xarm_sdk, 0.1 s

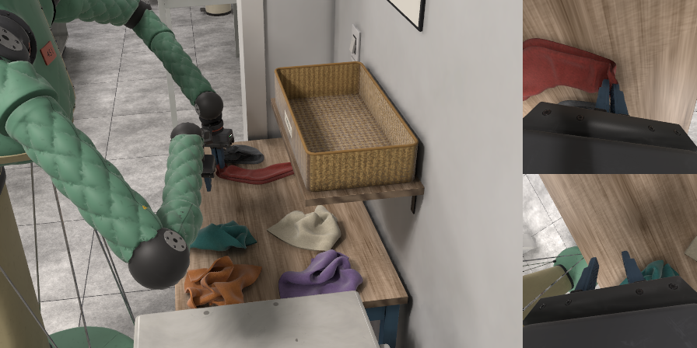R 481 10 901, 9 37 -93, 97 -25 -1, 43. L 551 276 812, 9 -5 -99, -89 44 -10, 5. Base. Camera 495 -1550 1871, 9 85 -52, 99 -12 -3
right.set_servo_cartesian([481.3, 9.9, 901.1, -179.6, -22.3, 75.3])
right.set_gripper_position(328)
left.set_servo_cartesian([551.5, 276.1, 812.4, -174.1, -0.2, -116.5])
left.set_gripper_position(35)
base.move(0.0, 0.0, 0.0)

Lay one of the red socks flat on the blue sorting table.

right.set_servo_cartesian([481.1, 10.0, 901.0, -179.6, -22.2, 75.3])
left.set_servo_cartesian([557.0, 273.2, 820.4, -177.1, 0.0, -116.5])
left.set_gripper_position(0)
